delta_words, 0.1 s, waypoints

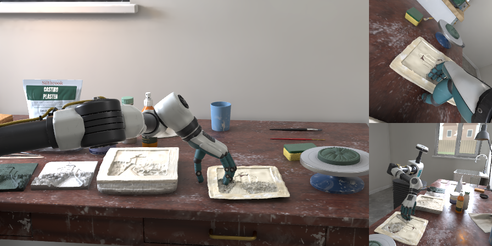R 70 584 1422, 0 100 0, 100 0 -1, 50, tips 15 14 124, 21 80 126, 4 80 125, -12 80 122, -27 82 109. Camera 601, 0 29 96, 100 1 0

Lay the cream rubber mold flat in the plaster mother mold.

R down 6 tipaway 0 close 1t500500500i500500499m500500500r500500500
